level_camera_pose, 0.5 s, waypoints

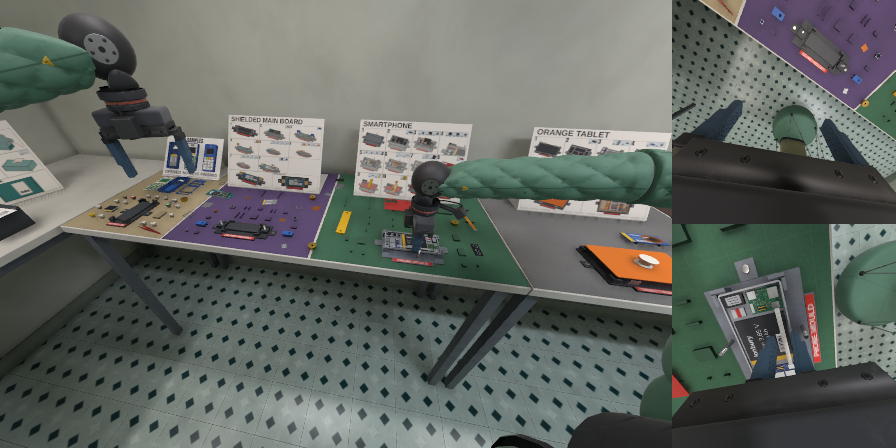R 234 452 483, 4 100 -1, -17 0 -99, 21. L -386 209 464, 0 100 0, 98 0 17, 110. Base. Camera 487, 0 62 79, 100 0 0
R558613371504600499483500401021 L404552366500600500598500517110 B500500500

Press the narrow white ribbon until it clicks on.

R559612371503600499483500401000 L404552366499600500598501517110
